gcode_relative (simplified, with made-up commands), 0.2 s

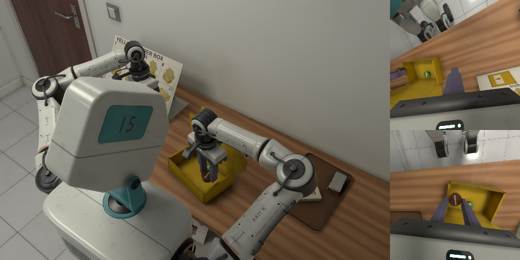R 405 -30 113, 8 -3 -100, 27 96 -1, 41. L 476 265 162, -7 -23 -97, 27 93 -24, 0. Base. Camera -214 -386 1064, 58 38 -72, 56 -83 0

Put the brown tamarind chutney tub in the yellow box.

T1 G91 G1 X7.0 Y42.6 Z-1.9 A0.0 B-0.1 C-1.4 S39.3
